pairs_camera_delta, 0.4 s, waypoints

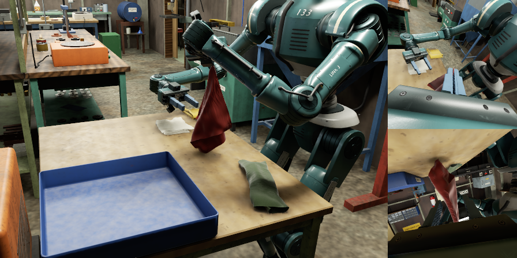R -18 -84 1251, 60 46 -66, 79 -22 57, 50. L 56 -213 1058, 22 7 97, 97 -6 -22, 2. Base. Camera 518, 2 -93 -37

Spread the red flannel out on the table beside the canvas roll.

R: position x=+6 y=+7 z=-9 rotation rx=+1.0 ry=-3.3 rz=-0.4 | L: position x=+4 y=+3 z=+5 rotation rx=-0.4 ry=+7.9 rz=+3.4 grip=+1 | base forward=+0 left=+0 turn_left=+0.0
